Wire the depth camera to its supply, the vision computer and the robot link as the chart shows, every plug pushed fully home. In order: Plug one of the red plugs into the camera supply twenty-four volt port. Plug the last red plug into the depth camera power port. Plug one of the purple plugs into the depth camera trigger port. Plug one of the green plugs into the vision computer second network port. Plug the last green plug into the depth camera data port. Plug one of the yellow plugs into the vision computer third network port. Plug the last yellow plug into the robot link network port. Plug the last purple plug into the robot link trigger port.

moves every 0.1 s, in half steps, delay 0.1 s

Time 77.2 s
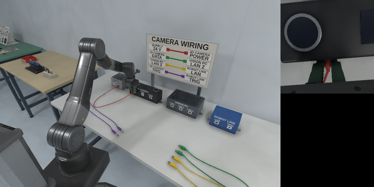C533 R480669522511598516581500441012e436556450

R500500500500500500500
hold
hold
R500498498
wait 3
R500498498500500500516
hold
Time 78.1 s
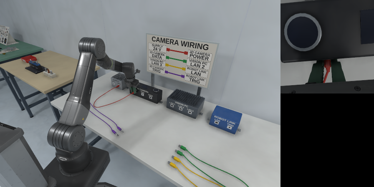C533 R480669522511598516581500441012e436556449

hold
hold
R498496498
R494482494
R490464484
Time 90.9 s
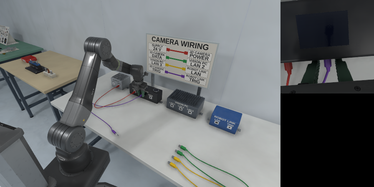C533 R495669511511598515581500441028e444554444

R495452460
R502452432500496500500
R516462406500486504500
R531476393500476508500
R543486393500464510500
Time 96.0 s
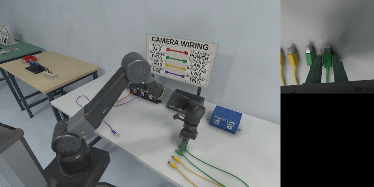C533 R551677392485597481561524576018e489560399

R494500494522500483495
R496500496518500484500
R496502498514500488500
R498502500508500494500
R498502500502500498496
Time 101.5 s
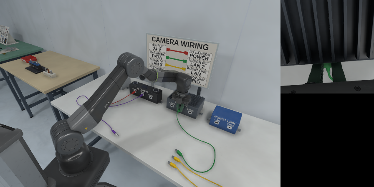C533 R559669463499600500581500441014e484571429

hold
R510502514
R506502510
R504502508502500496500
hold
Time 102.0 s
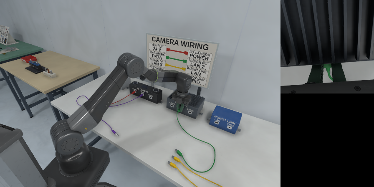C533 R560669463500600500581500441014e484571429

R504500508502500498500
hold
hold
R504500508500500498500
R502498506
R504498508
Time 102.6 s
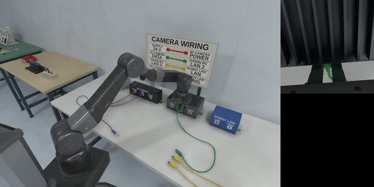C533 R560669463499600499581500441014e484571429

R508498512
R510498516
R512500518502500498500
hold
hold
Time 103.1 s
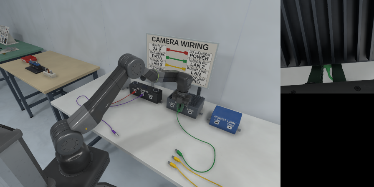C533 R560669463498600498581501441014e485572429

R508500512
R506500510
hold
R506500510
hold
hold
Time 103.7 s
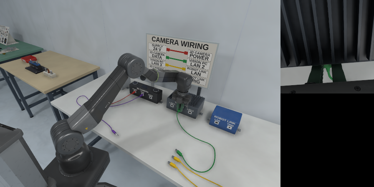C533 R560669463498600498581500441014e485572429

R500498504502500498500
R496498498500500500500
hold
R496498498
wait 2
R496498498498500500510
R496498498498500500508
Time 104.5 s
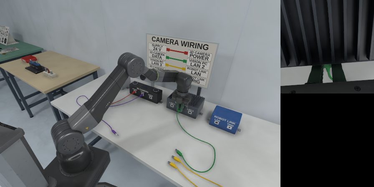C533 R560669463499600499581500441014e484570429

hold
hold
hold
hold
hold
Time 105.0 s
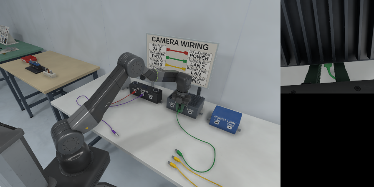C533 R559669463499600498581500441022e484571429

hold
R490500488502500500500
R483502478502500498500
R481500475502500496500
R484498482
R490498490502500500500
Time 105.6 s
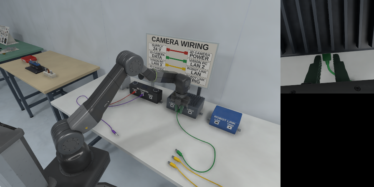C533 R556670459500600499581500441022e482566426

hold
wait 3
R498498498500500500488
hold
hold
hold
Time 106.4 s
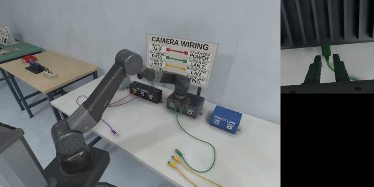C533 R556670458500600500581500441015e482566426

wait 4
R498498500
R500498502
R502498504
R504498506
R504498508
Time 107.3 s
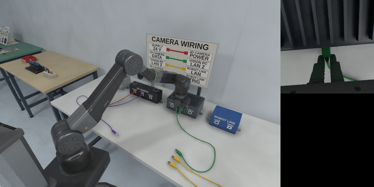C533 R556670458499600500581500441009e482567426

R506498512
R508498514
R510498514
R508498512
R510498514502500496500
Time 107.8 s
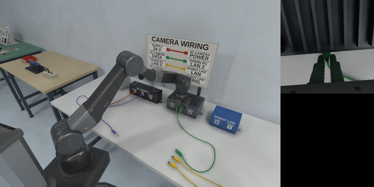C533 R557670460498600499581501441009e483568427

R512498516
hold
R510498516
R504498508
R500498500
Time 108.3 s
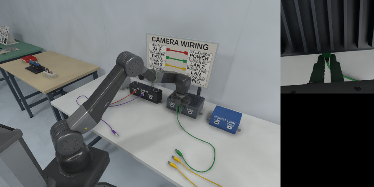C533 R557670460498600498581500441009e483568427

R498498500
hold
R498498502
hold
R498498502502500498518
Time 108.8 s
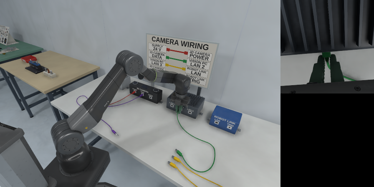C533 R557670460500600499581500441009e483567427

hold
hold
R498498500500498500500
hold
R498498500500500500500
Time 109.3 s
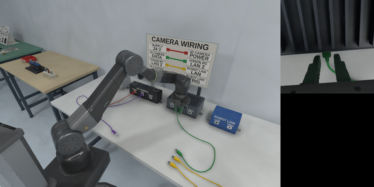C533 R557670460500600500581500442027e482567427

R498494498
R494478492
R488460482
R479448453502496500500
R470448423502488504500
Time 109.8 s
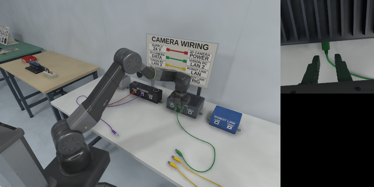C533 R555663455500600500582500443027e479561422

R470460407504468510500
R476478403506448514500
R485490402506440518500
R489492400506438518500
R491494400503436520500
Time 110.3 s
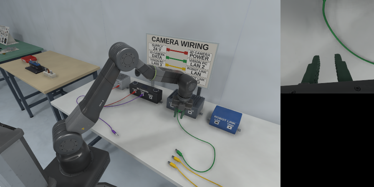C533 R550657429486599502598514485027e479553408

R491496398499436520500
R495502396495436520500
R497504398496436518500
R496508404494442518500
R494510412492450514500
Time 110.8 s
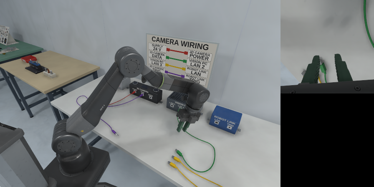C533 R549658401471595487586532540027e486556400

R496514424494464508500
R496516436496478506500
R497514454
R497510472498498500500
R496506486
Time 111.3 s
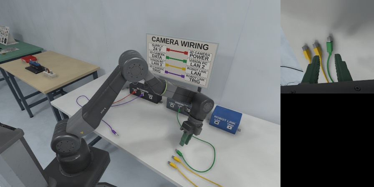C533 R548662386469593478575538554027e488558396

hold
hold
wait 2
R494514502500500500490
R490532502500502500500
R490542502500504500500
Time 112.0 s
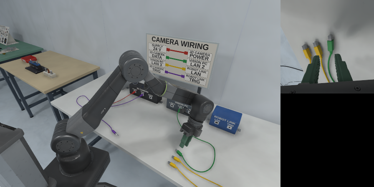C533 R548665386469593478575538554027e489559396

R490544502500504498500
R492534502
R496522500
R498516500
R498516500
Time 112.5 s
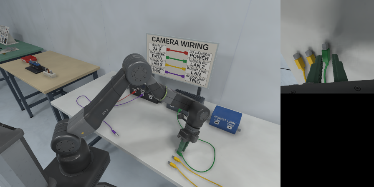C533 R546674386469593479577537552017e492562397

R494508498
R492502494
R490504494
R490504494
R490506494
